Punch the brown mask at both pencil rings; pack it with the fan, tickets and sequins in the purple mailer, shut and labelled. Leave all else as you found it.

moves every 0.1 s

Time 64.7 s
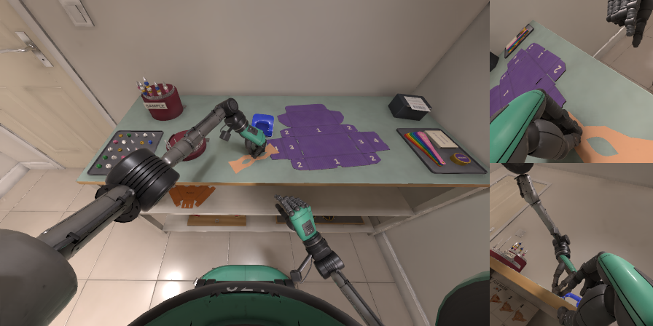C552 R530630311451534580482406529017t515525624i515569625m506544574r490540566l479539559e581594199 L510626360499600501401499516000t514458624i522452625m504453624r488453622l473451609e453568293 E500546

R500497501 L501504494499475500500e466530482
L501502491499469499500
L501502489499469499500
L501501489500468499500
L501501489500468500500
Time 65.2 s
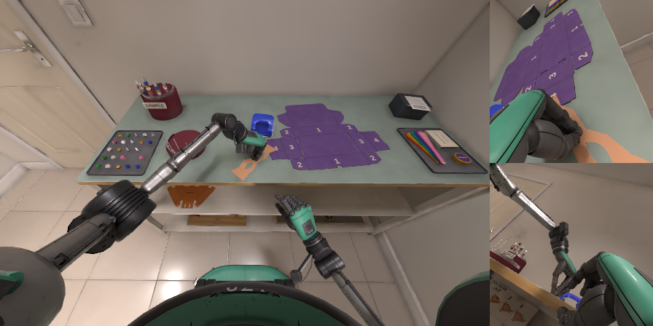C552 R530629310451534580482406529017t515525624i515569625m506544574r490540566l479539559e581593198 L510626356500600500406500467000t513458624i521452625m504452624r488453622l473451609e438581283 E500546

L501501489500469500500
L501501490499469500500
L501501489499468500500
L502501488500468500500
L502501486500469500500e502510486
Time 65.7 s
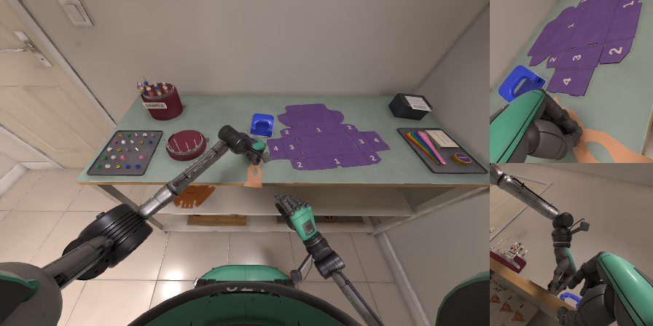C552 R529629310451534580482406529017t515525624i515569625m506544574r490540566l479539559e581593198 L511626350500600500443500418000t513457623i522452625m504452624r488453622l473451609e436590273 E500546

L502501483500469501500e504509488
L501501477500470501500e508511485
R500500501 L502500473499474500500
R497500506 L501495481499484500500
R494500511 L500487493
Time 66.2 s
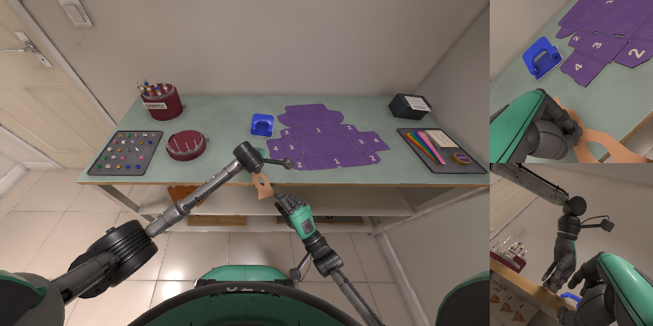C552 R529630311451534580482406529017t515525624i515569625m506544574r490540566l479539559e581594199 L512626340501600500481500402000t514457623i522452625m504452624r488453622l473451609e439595266 E500546

R492500514 L501469506501500500500
R492500514 L502457517503504499500e499484524
R492500513 L505463534505509498500e495477532
R492500512 L506478550507513497500t503489496i499505498m500501499r500496500l500496500e498477530
R495500508 L506488559509515496500e503479524
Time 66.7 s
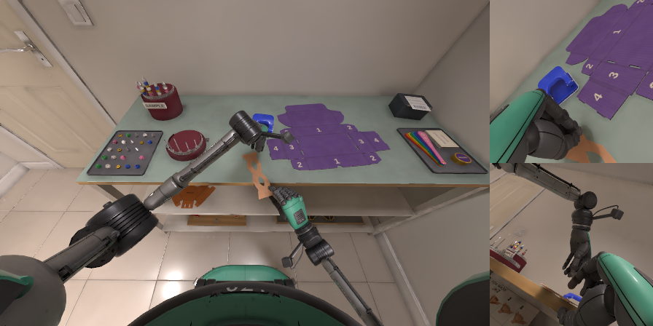C552 R524629319451534580482406529017t515525624i515569625m506544574r490540566l479539559e578597204 L514609357504600508468509406000t514458623i522452625m504452624r488451622l473449609e439587277 E500546

L506491561510515495500t502495499i499502499m500499500r500497500l500497500e507479522
L507491561510515495500t501499500i500499500
L507492560510515495500m500499500
L506492557510514495500t501498499
L505493554509513495500t501498499i500499500
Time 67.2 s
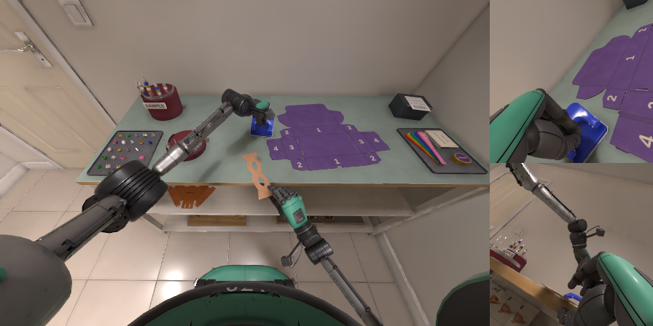C552 R524630319451534580482406529017t515525624i515569625m506544574r490540566l479539559e578597205 L517605385514597520447524419000t513460624i521451625m504450625r488449622l473447609e446573289 E500546

L503495538507509496500t501497499
L501497517t501496499
L500500503
hold
Lt501497499
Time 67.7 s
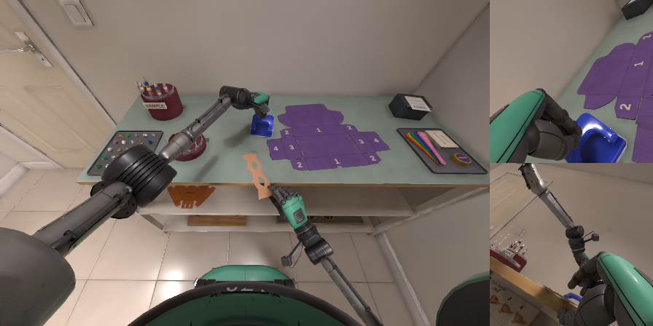C552 R524630319451534580482406529017t515525624i515569625m506544574r490540566l479539559e578597205 L518603395519595524442531425000t513460624i521451625m504450625r488449622l473447609e452566294 E500546

hold
hold
R499499499 L500501501i501499500
hold
hold
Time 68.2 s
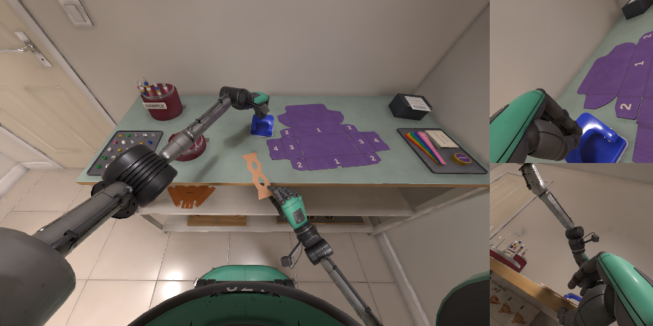C552 R524630319451534580482406529017t515525624i515569625m506544574r490540566l479539559e578597204 L518604396519595524442531425000t513460624i522452625m504450625r488449622l473447609e452566293 E500546

Li500498500
hold
R499500500500501500500t500503500i500497500
R494500499500503500500t500504500i500496500
R490499499500506500500t500504500i500496500
R488499499500507500500t500504500i500496500
R490500499500507500500t500504500i500496500
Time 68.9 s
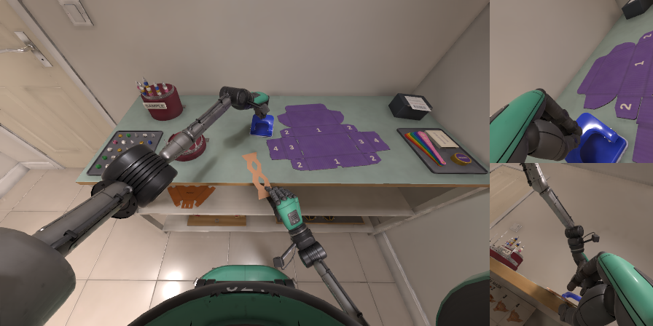C552 R521629318455534583484406530011t515529624i515566625m506544574r490540566l479539559e572598202 L518604395519595524442531425000t513460624i522452625m504450625r488449622l473447609e452566293 E500546

R494500500i501495500 Lt501497498
Rt500503500i501495500
Rt500503500i501495500
Rt500504500i500495500 Lt501497499
Rt499504500i500495500
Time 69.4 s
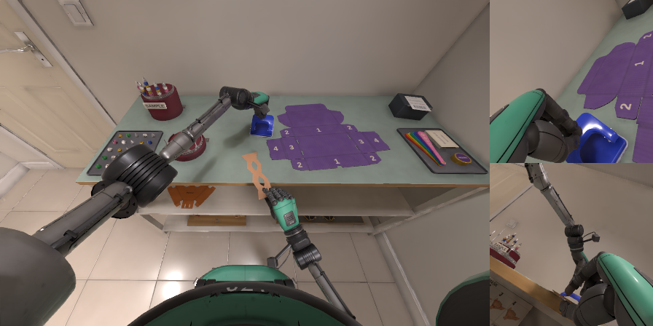C552 R519630318459535585485406531002t515534624i516558626m506544574r490540566l479539559e569598201 L518604395519595524442531425000t513460623i522452625m504450625r488449622l473447609e452566293 E500546

Rt499504500i500495500
Rt500504500i501495500
Rt500504500i501495499
Rt500504500i501494499
Rt500505500
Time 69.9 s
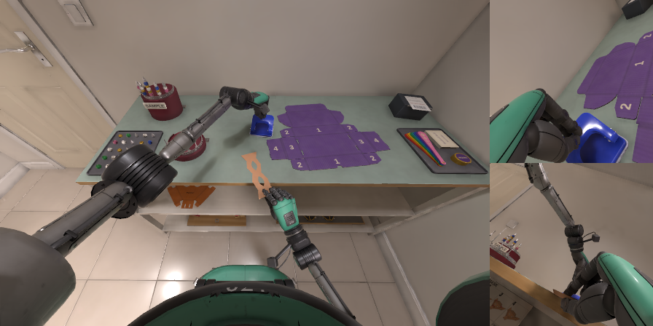C552 R519630318459534585485406531000t515538625i517552626m506544574r490540566l479539559e569598201 L518604395519595524442531425000t513460623i522452625m504450625r488449622l473447609e452566293 E500546

Rt500506500
Rt500507499
Rt500508499i500498500
Rt501508497i501492498
Rt502515494i503484494m500500497r500501498l500500498
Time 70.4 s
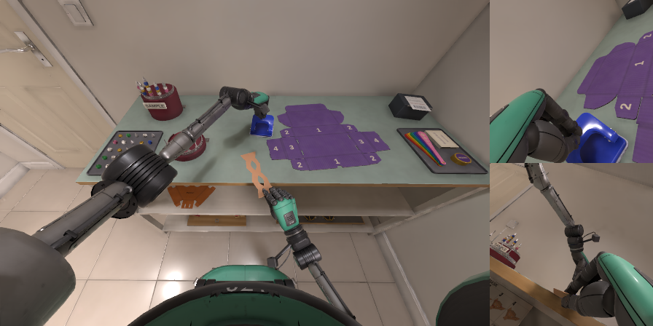C552 R519630318459534585485406531000t514541626i516554626m506544574r490540566l479539559e569598201 L518604395519595524442531425000t513460623i522452625m504450625r488449622l473447609e452566293 E500546

Rt502522492i504477491r500500497
Rt502523492m500500497r500500497l501500497
Rm500500497r500500497
Rm500500497r500500497l501500498e512500504
R499499500m500500497r500500497l500500498e524499510
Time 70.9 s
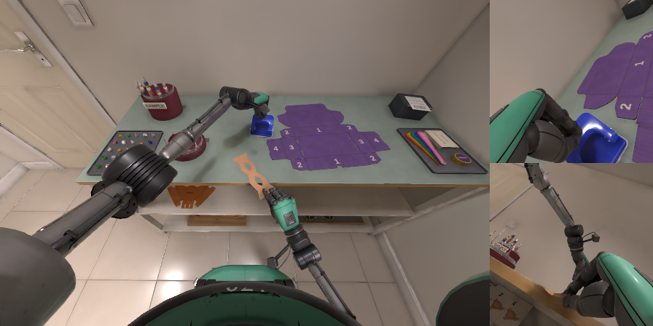C552 R519630318459534585485406531000t513542625i517553626m506544569r491540561l479539556e571598201 L518604395519595524442531425000t513460623i522452625m504450625r488449622l473447609e452566293 E500546

R500499500m500500497r500500497l500500498e529498513
Rm500500497l500500498e528496515
R500500499500500501500m500500497r500501498l500501498e527496517
Rm500500497l500501498e526496519
Rr499501498e525495520
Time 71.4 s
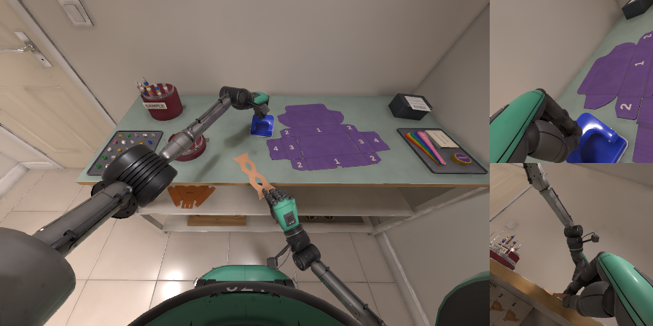C552 R519630318459534584485406531000t513542625i517553626m506544564r491541558l479540552e585596210 L518604395519595524442531425000t513460623i522452625m504450625r488449622l473447609e452566293 E500546

Rm500501498l500501499e524494522
Rr499501499e523493524
Rr500502499l500501499e521493525
Re520492526
Re518491528
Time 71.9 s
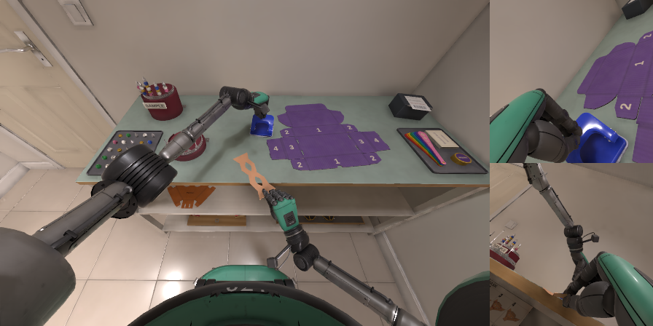C552 R519629318459534585485406531000t513542625i517553626m506545563r490542556l478542551e597593222 L518604395519595524442531425000t513460623i522452625m504450625r488449622l473447609e452566293 E500546

Re516490529 Li501497500
R500486500
R500465500500501500500
R498454505499506500500e509492490 L500499499
R495454513499513500500e494504488
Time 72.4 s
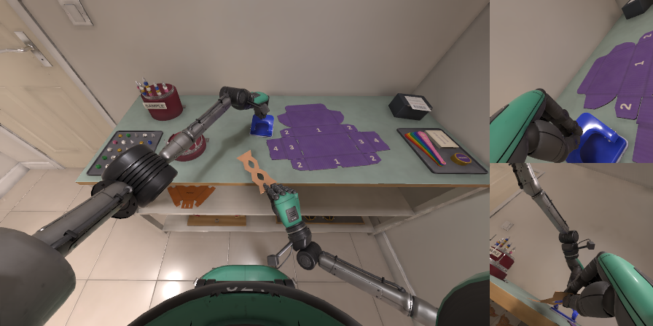C552 R519618319462535586486406532000t513542625i517553626m506545563r490543556l478542551e604587227 L518604395519595524442531425000t513460623i522452625m504450625r488449622l473447609e452566293 E500546

R492463519499519500500e476518486
R491473521499521500500
R491480522498522499500
R491482522498522499500
R491484522498522500500
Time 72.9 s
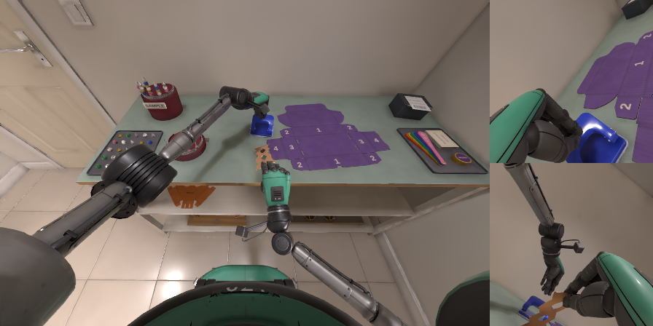C552 R515604330495538592498407538000t513542625i517553626m506545563r490543556l478542551e584599221 L518604395519595524442531425000t513460623i522452625m504450625r488449622l473447609e452566293 E500546

R491484522499522500500e444518510 Li500498500
R493488516499517499500e461510514
R496494507
hold
R501500499
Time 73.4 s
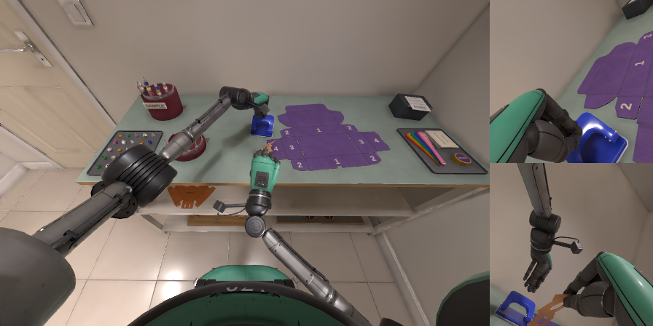C552 R513599337516539591507408539000t512543625i517552626m506545563r490543556l478542551e568604225 L518604395519595524442531425000t513460623i522452625m504450625r488449622l473447609e452566293 E500546

hold
hold
hold
B504500500
B512500499
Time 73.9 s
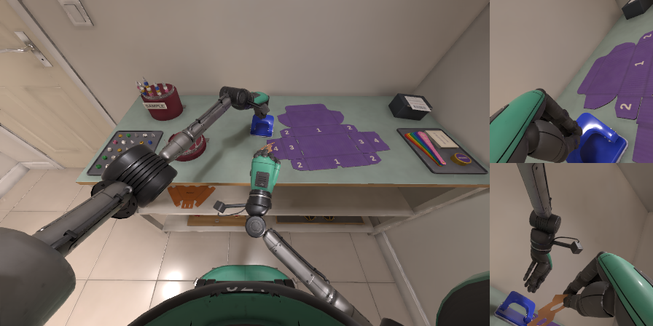C552 R513599337516539591506408539000t512543625i517552626m506545563r490543556l478542551e568604225 L518604395519595524442531425000t513460623i522452625m504450625r488449622l473447609e452566294 E500546

B520500497
B523500497
B519500497
B510500499
hold
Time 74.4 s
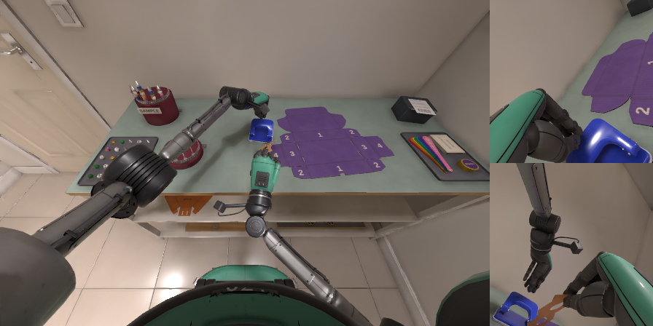C552 R513600336515540590506408539000t512543625i517552626m506545563r490543556l478542551e568604223 L518605395519595524442530424000t513460623i522452625m504450625r488449622l473447609e452566292 E500546

hold
hold
hold
hold
hold
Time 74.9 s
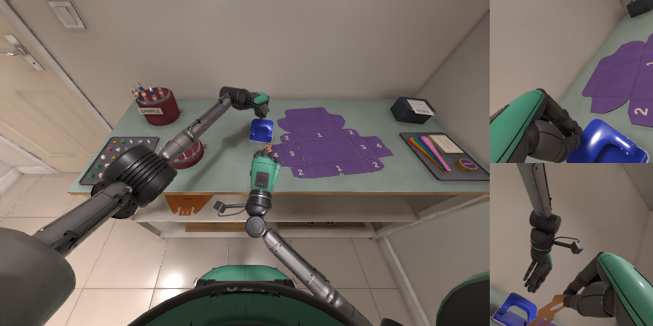C552 R513599337515539591506408539000t512543625i517552626m506545563r490543556l478542551e568604224 L518604395519595524442531425000t513460623i522452625m504450625r488449622l473447609e452566293 E500546

hold
hold
hold
hold
R499499502501503507500
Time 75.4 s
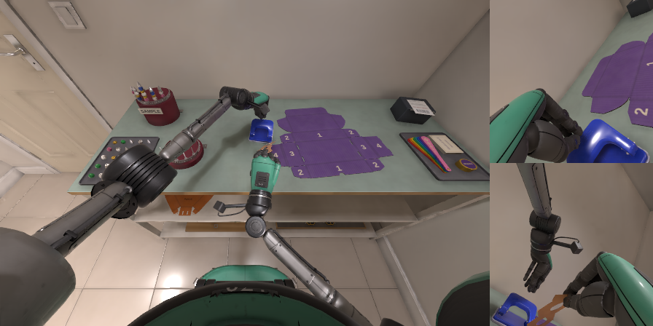C552 R513599337515539591506408539000t512543625i517552626m506545563r490543556l478542551e568604225 L518604395519595524442531425000t513460623i522452625m504450625r488449622l473447609e452566293 E500546

R497497503503506513500
R496496504504507516500
R496497504504507516500 Li501497500
R497497505503507516500
R497497505503507517500
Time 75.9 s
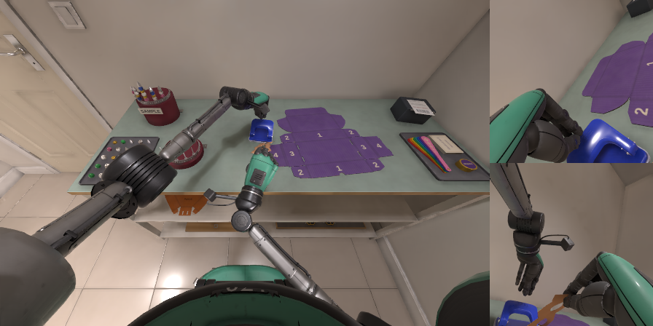C552 R512598339516538591535412531000t512543625i517552626m506545563r490543556l478542551e558605227 L518604395519595524442531425000t513460623i522452625m504450625r488449622l473447609e452566293 E500546

R497497505503507517500
R496498505503506516500e485499514
R497502509503506514500e492499520
R499506511502505511500e492499518
R500513505501503506500
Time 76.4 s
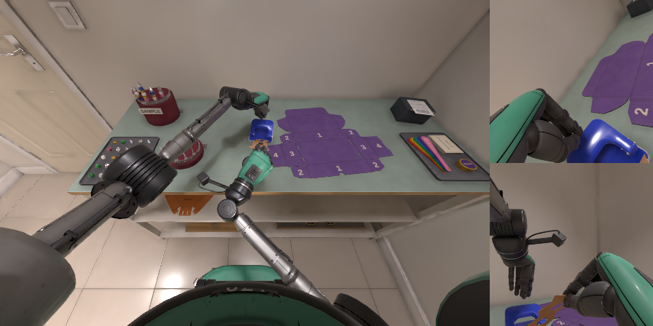C552 R510598343516538591561423521000t512543625i517551626m506545563r490543556l478542551e550605234 L518604395519595524442531425000t513460623i522452625m504450625r488449622l473447609e452566293 E500546

R499518496 Li500498500
R498521491
R498521491
R498521491500499500500
R498520492
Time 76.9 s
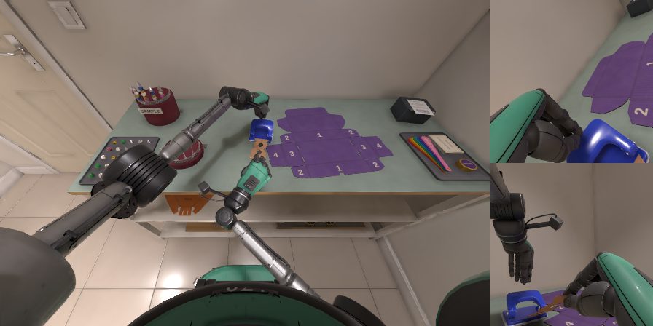C552 R509609340515538591562424521000t512543625i517551626m506545563r490543556l478542551e550605233 L518604395519595524442531425000t513460623i522452625m504450625r488449622l473447609e452566293 E500546

R499513495
hold
hold
hold
R500500502
R501500504
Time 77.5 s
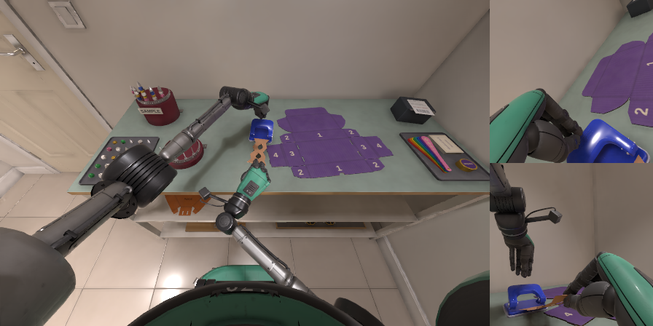C552 R509612339515538591562424521000t512543625i517551626m506545563r490543556l478542551e550605232 L518604395519595524442531425000t513460623i522452625m504450625r488449622l473447609e452566293 E500546

R502499507
R504500508
R505502507500501500500
R507504505
R513505502500501500500
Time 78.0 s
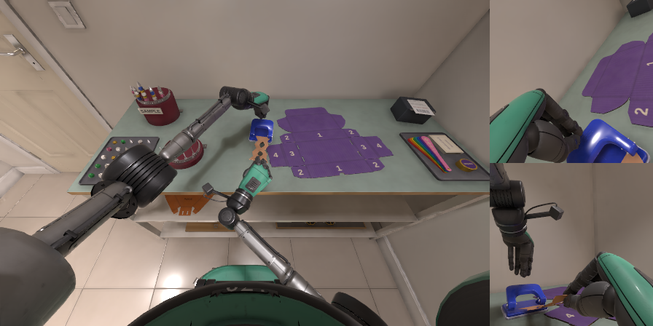C552 R511613342516538591562424520000t512543625i517551626m506545563r490543556l478542551e550605234 L518604395519595524442531425000t513460623i522452625m504450625r488449622l473447609e452566293 E500546

R518506499500501500500
R516505499
R511503500e508500501
R505502501500501500500e505500503
hold
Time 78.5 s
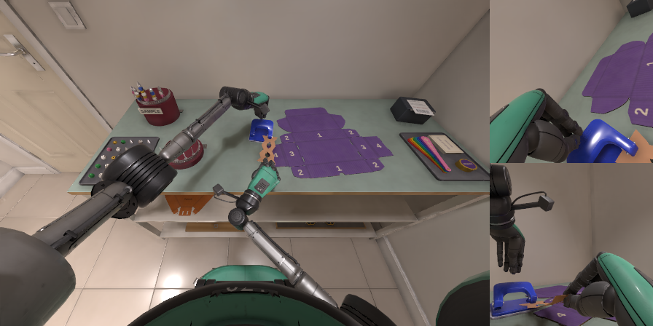C552 R518615343517538591563424519000t512543625i517551626m506545563r490543556l478542551e554605234 L518604395519595524442531425000t513460623i522452625m504450625r488449622l473447609e452566293 E500546

R500500500
hold
hold
L503508506502495499500
L505517511505490497500e509499499
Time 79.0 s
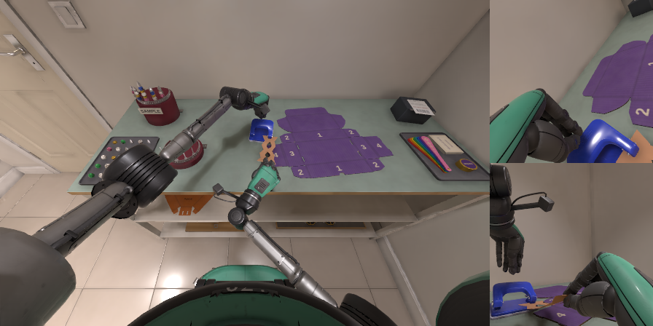C552 R518615343517538591563424519000t512543625i517551626m506545563r490543556l478542551e554605234 L519605397519595526444532423000t513460623i522452625m504450625r488449622l473447609e453566293 E500546

L505522510506487496500e508501498
L503520508506488497500e507503497
L502519504504493498500e509500499
L502518503t501495499i500499500m501501500e511495501
R500500500 L502518503t502490496i500502498m501503499e515491502
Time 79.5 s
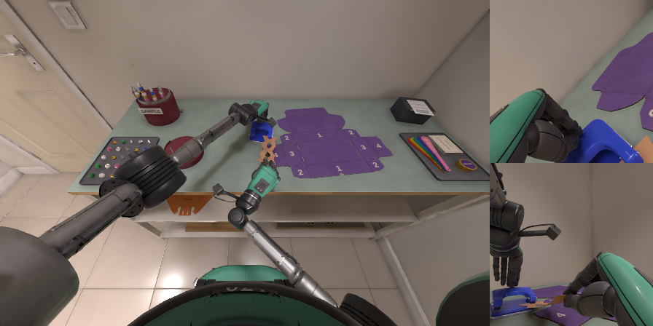C552 R518615343517538591563424519000t512543625i517551626m506545563r490543556l478542551e554605234 L520614401519591536458541419000t513458623i522451625m504450625r488449622l473447609e458565293 E500546

L501518503t502486494i500505497m501505498e517491501
L499519502t502489495i500505497e519492499
L498520502499499501500i499504498m500505498e519493498
Lt502494498i499502499e512496498
Lt502498500r500504500l500504500
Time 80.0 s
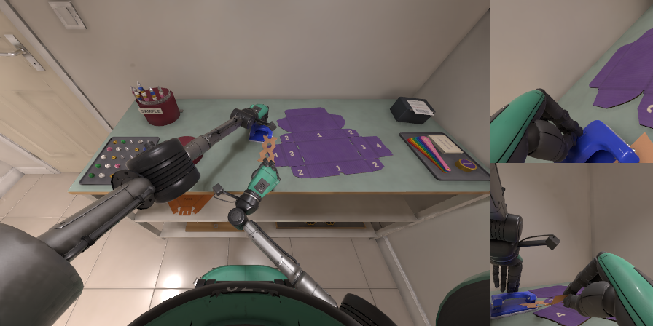C552 R518615343517538591563424519000t512543625i517551626m506545563r490543556l478542551e554605234 L521618403519591537459542419000t513453620i523453625m504448626r488449622l473447609e465561294 E500546

Lt502501501i499501499m500505498
hold
L497507499t502500501
L497496499i499503499
L497483498e471502506
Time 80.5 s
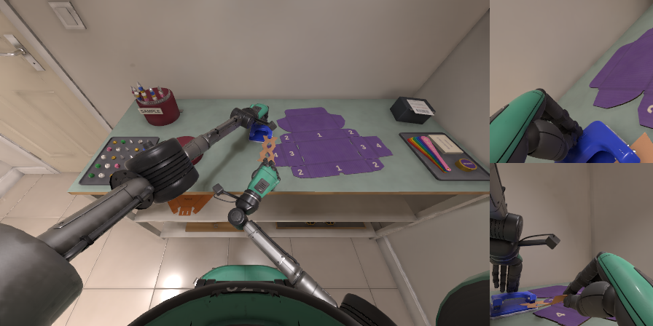C552 R518615342517538591563425519000t512543625i517551626m506545563r490543556l478542551e554605234 L521618402519591537459541419000t512454621i522452625m503449626r488453622l473451609e462562294 E500546

L498472499t503497500i499501499m501503498r500496500l500496500e470496508
L498470495499502501500t503495499i498502498e473493507
L495475480498512504500t503494499i498503498
L492478463496522507500t504493498i499504498m500504498
R499500495 L488483451495528508500t504491498
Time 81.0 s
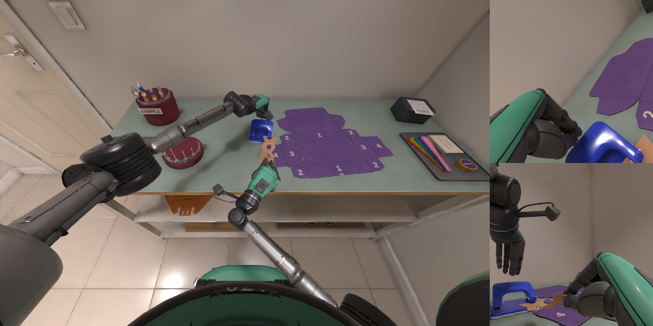C552 R518615342517538591563425519000t512543625i517551626m506545563r490543556l478542551e554605234 L518605394518593532445536425000t512455623i521452625m504448626r488449622l473447609e442560296 E500546

R497499489 L488482448495530509500t504492498
R497499486 L489483448495530509500t504497499i499501499m501503498
R498498486500499500500 L491482449495530509500t503504501i500498501m501501499
R499492482500494500500 L491482450494530509500i501498501
R499485478501487500500 L490482451494530509500t502500500i501499500m500502499e483489498
